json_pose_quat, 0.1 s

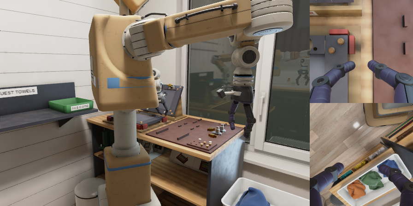R 323 -330 1092, 0 0 -100, 17 99 0, 61, tips 0 -39 146, 0 38 147. L 373 480 952, 31 19 -93, 53 -85 0, 21, tips 0 19 146, 0 -18 147. Base. Camera -159 -851 1310, 33 93 -19, 94 -33 0
{"right": {"position": [0.323, -0.330, 1.092], "rotation": [0.000, -0.085, -0.996, 0.001], "gripper": 0.061, "thumb": [0.000, -0.039, 0.146], "index": [0.000, 0.038, 0.147]}, "left": {"position": [0.373, 0.480, 0.952], "rotation": [0.051, -0.944, -0.272, -0.179], "gripper": 0.021, "thumb": [0.000, 0.019, 0.146], "index": [0.000, -0.018, 0.147]}, "base": [0.000, 0.000, 0.000]}

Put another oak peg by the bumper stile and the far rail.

{"right": {"position": [0.323, -0.330, 1.091], "rotation": [0.001, -0.085, -0.996, 0.001], "index": [0.000, 0.039, 0.147]}, "left": {"position": [0.384, 0.415, 0.952], "rotation": [0.040, -0.959, -0.214, -0.181]}}
